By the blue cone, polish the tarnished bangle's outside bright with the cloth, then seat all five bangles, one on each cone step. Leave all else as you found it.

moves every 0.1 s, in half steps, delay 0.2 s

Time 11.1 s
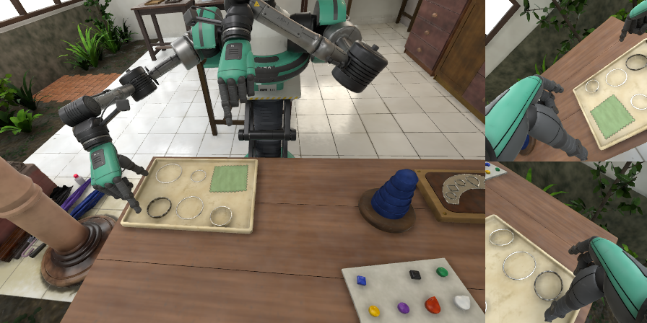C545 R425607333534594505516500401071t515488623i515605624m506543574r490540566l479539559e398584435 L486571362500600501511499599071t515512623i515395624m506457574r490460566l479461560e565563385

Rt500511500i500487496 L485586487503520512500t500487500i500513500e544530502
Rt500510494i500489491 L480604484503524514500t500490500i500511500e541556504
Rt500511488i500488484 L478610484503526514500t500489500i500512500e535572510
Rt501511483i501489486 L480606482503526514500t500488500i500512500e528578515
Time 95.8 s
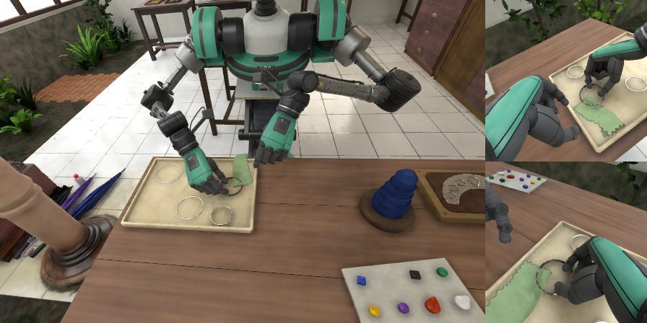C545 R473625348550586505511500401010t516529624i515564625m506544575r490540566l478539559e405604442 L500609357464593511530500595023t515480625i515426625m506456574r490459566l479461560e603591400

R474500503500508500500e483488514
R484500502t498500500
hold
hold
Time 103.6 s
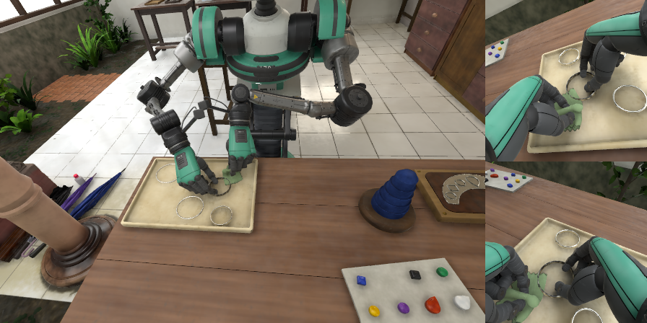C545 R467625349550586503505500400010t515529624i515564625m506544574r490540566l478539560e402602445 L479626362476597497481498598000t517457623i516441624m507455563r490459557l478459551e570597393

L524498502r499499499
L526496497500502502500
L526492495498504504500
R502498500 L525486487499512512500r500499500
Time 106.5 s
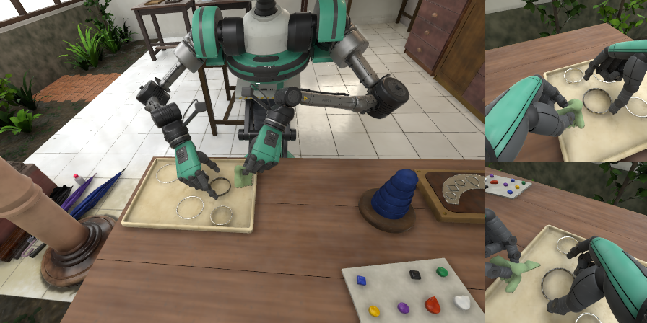C545 R469620348550586501502500400056t515498625i515595625m506544574r490540566l478539560e403601443 L491617354450587505510500600000t517457623i516441624m507455562r490457556l478458551e597596400

R500500500500504500500
hold
hold
R498500500
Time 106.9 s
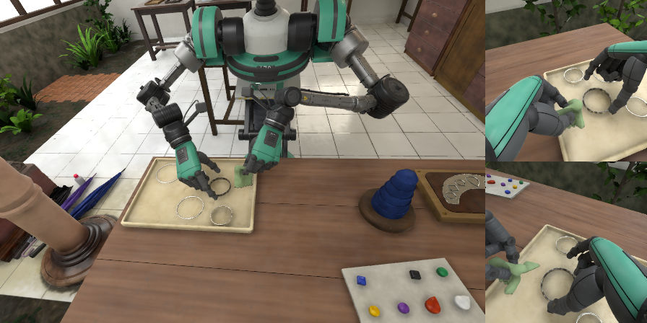C545 R469620348550586500500500400056t515498625i515595625m506544574r490540566l478539560e403601443 L491617354450587505510500600000t517457623i516441624m507455562r490457556l478458551e597596400

R498500500500502500500
R500500500
hold
hold
R495506509
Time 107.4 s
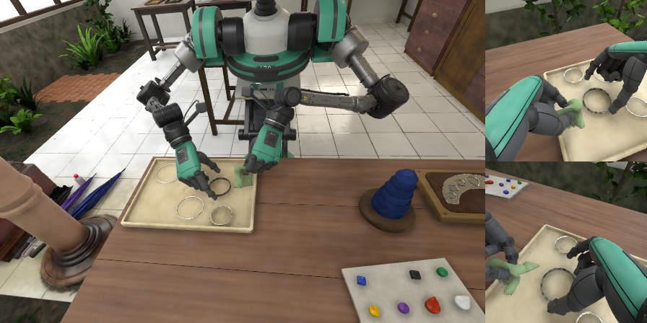C545 R469620348550586500499500400056t515498625i515595625m506544574r490540566l478539560e403601443 L491617354450587505510500600000t517457623i516441624m507455562r490457556l478458551e597596400

R490512517
R489516515
R495516509
R498516502
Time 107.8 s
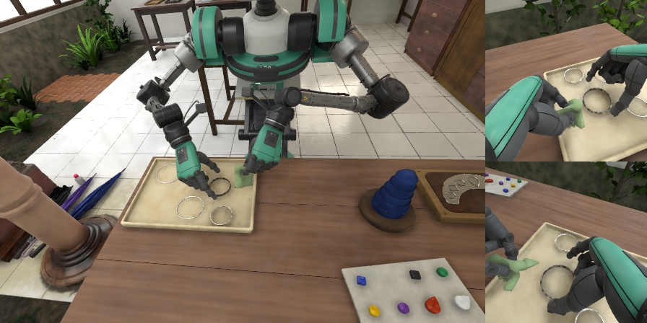C545 R468622350550586500499500400056t515498625i515595625m506544574r490540566l478539560e401601446 L491617354450587505510500600000t517457623i516441624m507455562r490457556l478458551e597596400

R500512500
R500506500
hold
hold
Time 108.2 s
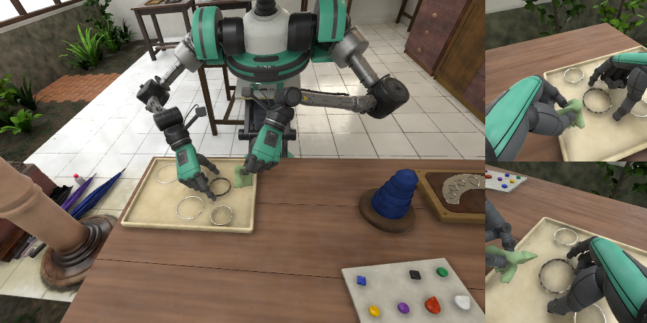C545 R467625350551586500499500400056t515498625i515595625m506544574r490540566l478539560e401602447 L491617354450587505510500600000t517457623i516441624m507455562r490457556l478458551e597596400

hold
R500502500t500504500i500495500
R500504500t500510500i500489500
R500506500t500508500i500499500
Ri500495500r500500499l501500499
Rt499511500i500489500m500500497r500500497l501500497
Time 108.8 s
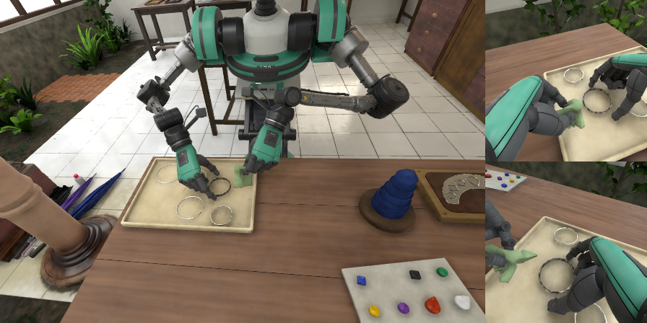C545 R467625350551586500499500400047t516504625i515588626m506544574r490540566l478539560e401602447 L491616354450587505510500600000t517457623i516441624m507455562r490457556l478458551e597596400

Rt500515500i501484500
Rt499515499i500485499m500500497r500500497l500500497
Rt499514499i500486499m500500497r500500497l500500498
Rm500500497r500500497l500500498
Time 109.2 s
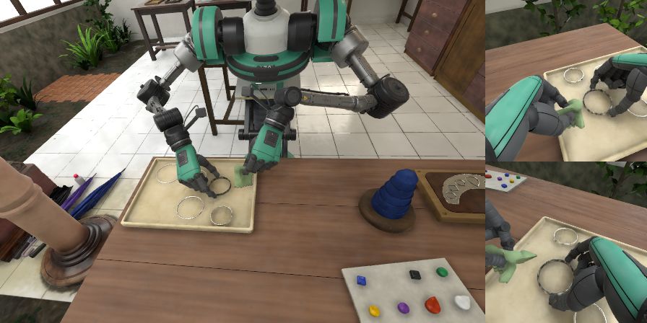C545 R467625350551586499499500400040t517508625i516584626m506544571r490540563l479539557e401602447 L491617354450587505510500600000t517457623i516441624m507455562r490457556l478458551e597596400

Rt499507500i500492500m500500497r500500497l500501498
Rt499502500m500500497r500501498l500501498
Rt498493500i499510500
Rt499502500i500498500m500500501r499501502l500500502
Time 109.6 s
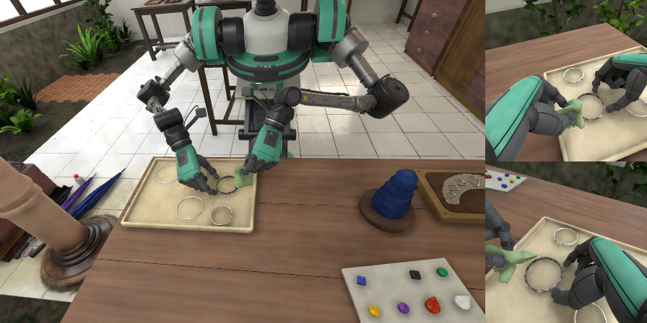C545 R467625350551586499499500400026t517517624i516574625m506544567r491540559l479540554e401602447 L491617354450587505510500600000t517457623i516441624m507455562r490457556l478458551e597596400

R500496502t499512498i500489498m500500503
R502484502t500514498i501486498m500500502
R510474501t500513498i501487498
R520474502t500510498i501490498r500500499l501500499
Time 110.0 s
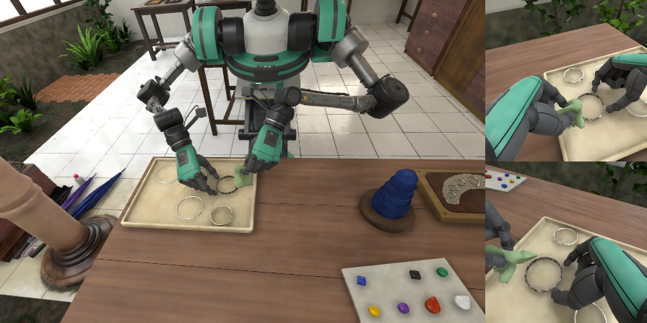C545 R467624350550586500499500400018t516523624i516568624m506544569r490541561l478540555e401601447 L491617354450587505510500600000t517457623i516441624m507455562r490457556l478458551e597596400

R532484503t499495502i499505502m500500506r500499505l501499504
R526494501t499494502i499507502
Rt500506499i500494499m500500502r500500502l500499502
Rt500500501i499502500m500500501r500500501l500500501
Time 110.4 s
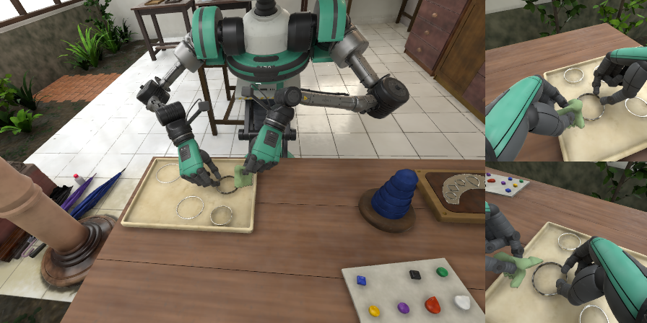C545 R472620351551586500499500400009t516529623i516563624m506544572r490540564l479539557e403602444 L491616354450587505510500600000t517457623i516441624m507455562r490457556l478458551e597596400

Rt500499501i499503501
R492498501i499505501r500500501
R484498502i500501501
R496500502
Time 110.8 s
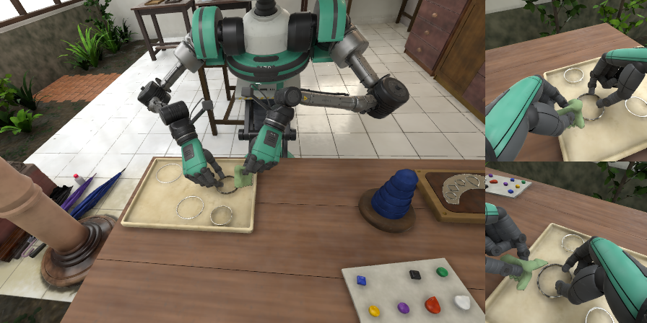C545 R472620351550586500499500400011t515529624i515565625m507544574r490540566l479539559e403602444 L491617354450587505510500600000t517457623i516441624m507455562r490457556l478458551e597596400

R522502504
R532508503
R522516502
R508520501
